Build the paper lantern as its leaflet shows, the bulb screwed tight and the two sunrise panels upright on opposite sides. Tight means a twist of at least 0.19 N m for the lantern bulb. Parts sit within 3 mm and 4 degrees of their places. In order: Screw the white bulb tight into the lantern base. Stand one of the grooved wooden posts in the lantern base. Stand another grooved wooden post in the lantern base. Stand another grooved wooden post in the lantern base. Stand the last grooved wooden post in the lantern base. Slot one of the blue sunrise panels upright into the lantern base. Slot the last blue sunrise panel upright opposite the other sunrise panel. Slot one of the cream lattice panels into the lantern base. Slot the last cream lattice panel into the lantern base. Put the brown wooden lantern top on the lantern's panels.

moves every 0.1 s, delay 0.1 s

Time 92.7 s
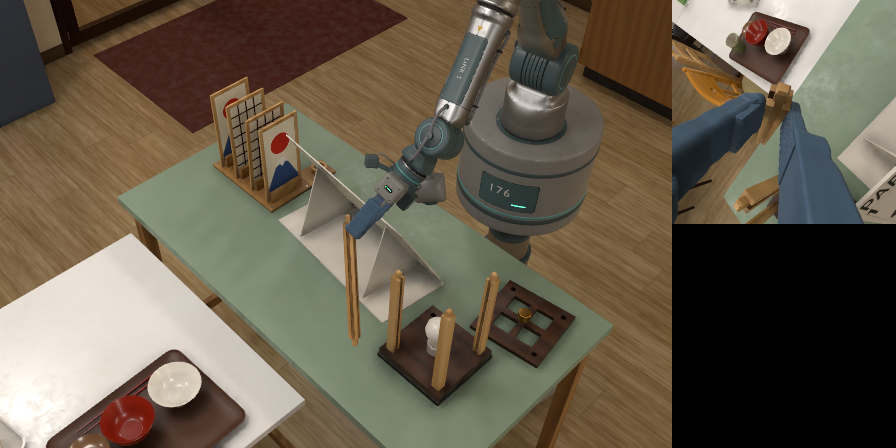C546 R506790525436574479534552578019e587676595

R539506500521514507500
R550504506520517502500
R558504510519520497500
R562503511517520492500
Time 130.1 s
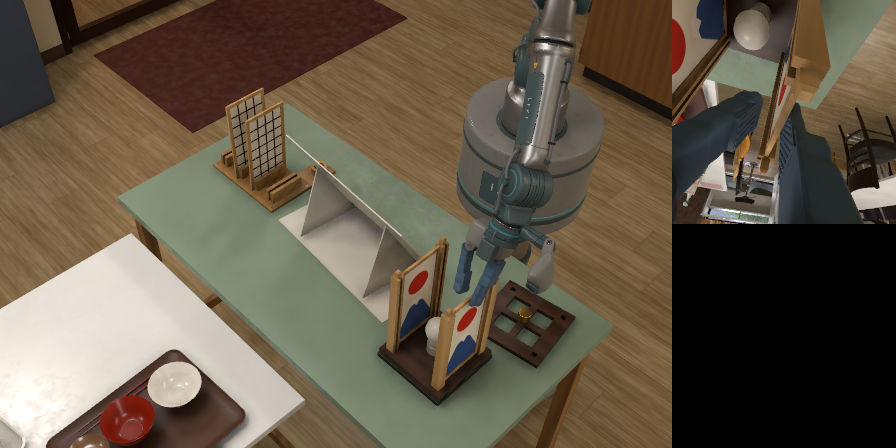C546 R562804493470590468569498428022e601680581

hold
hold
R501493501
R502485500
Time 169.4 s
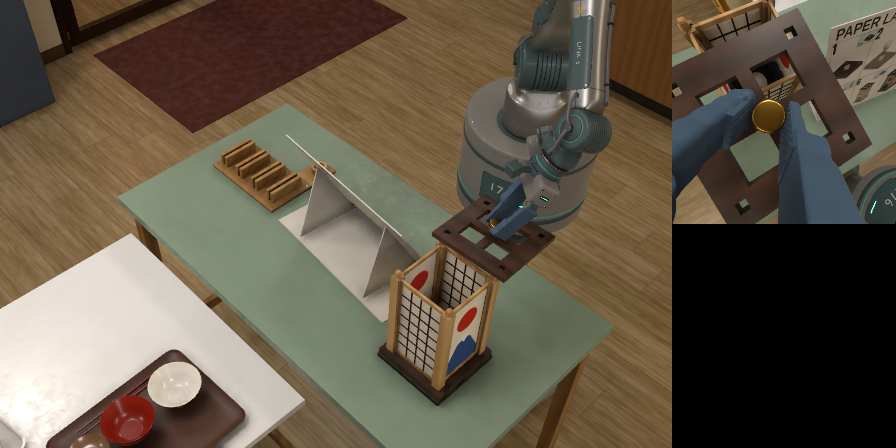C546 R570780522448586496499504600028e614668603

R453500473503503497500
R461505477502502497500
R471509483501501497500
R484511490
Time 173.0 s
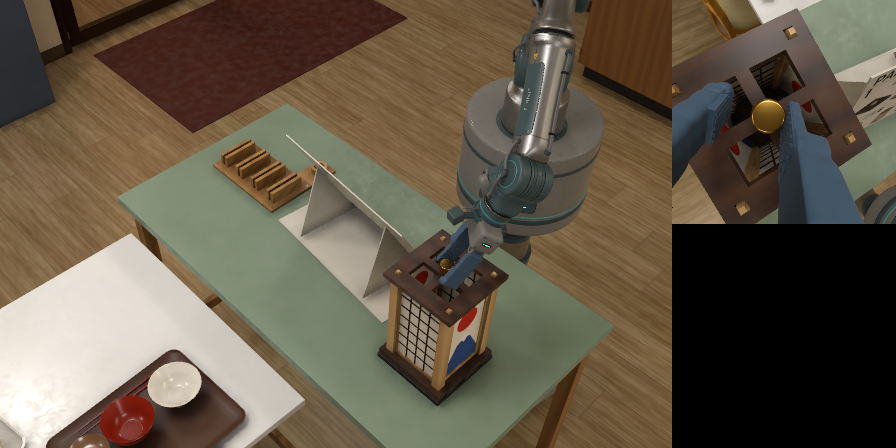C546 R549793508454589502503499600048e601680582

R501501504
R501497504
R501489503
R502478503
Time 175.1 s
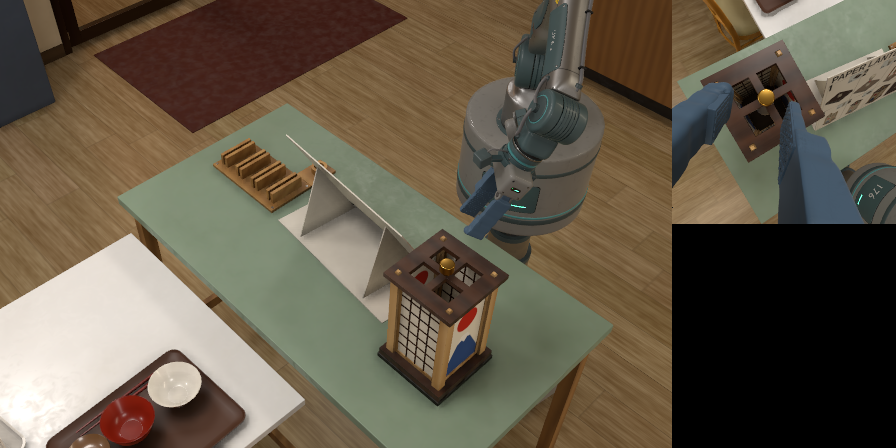C546 R557760510454589502503499600048e607671596

hold
R500498501
hold
hold
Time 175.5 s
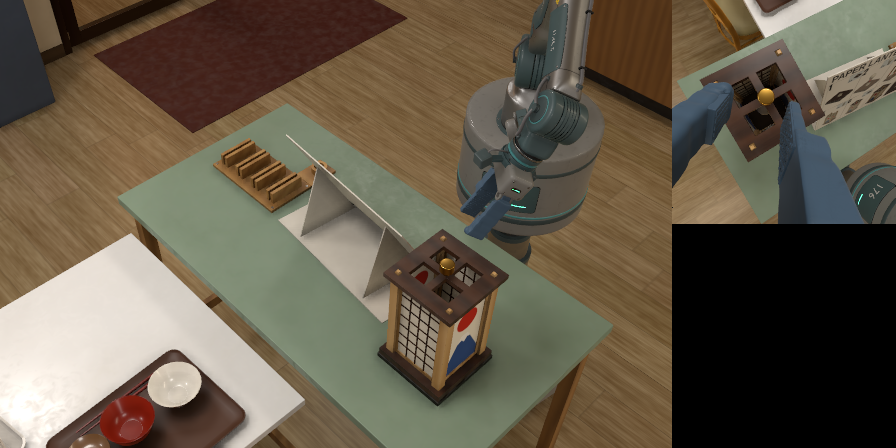C546 R557761510454589502503499600048e607671596

hold
hold
hold
hold
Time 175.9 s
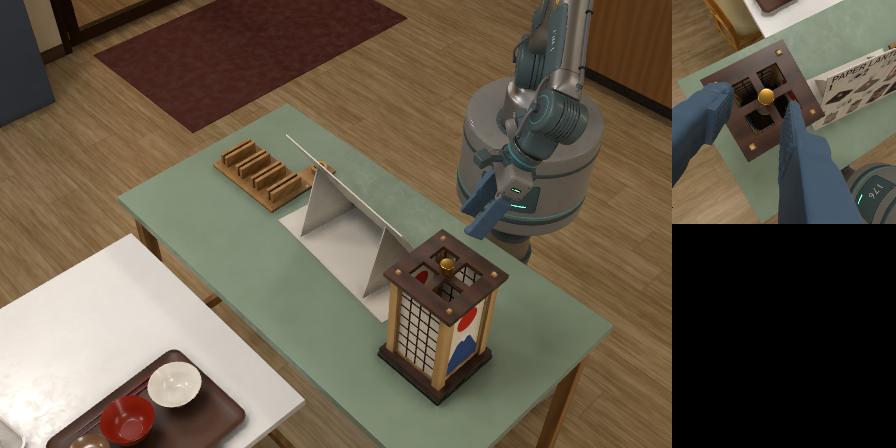C546 R557760510454589502503499600048e607671596

hold
hold
hold
hold
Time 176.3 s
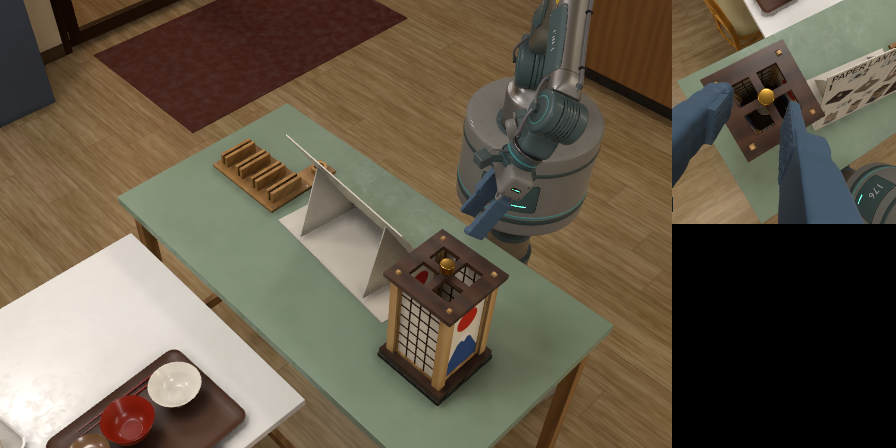C546 R557760510454589502503499600048e607671596

done
